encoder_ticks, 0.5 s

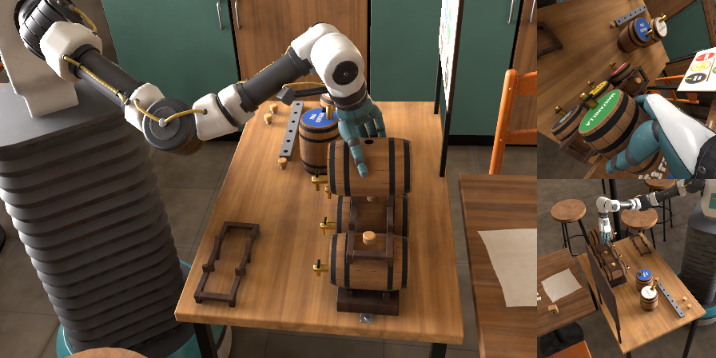R joints 39 57 74 56 -100 -77, 447 -630 268, 2 -50 -87, 52 74 -42, 96, tips 16 -13 123, 21 109 122, 4 108 126, -12 107 121, -28 104 102. Torso joints 369. Base. Camera -51 -1364 918, 30 74 -60, 89 -44 -10
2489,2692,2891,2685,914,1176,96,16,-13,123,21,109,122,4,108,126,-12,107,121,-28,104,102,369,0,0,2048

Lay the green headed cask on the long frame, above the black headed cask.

2478,2702,2831,2741,964,1198,91,13,40,120,20,71,127,4,79,125,-11,91,124,-28,104,102,369,0,0,2048
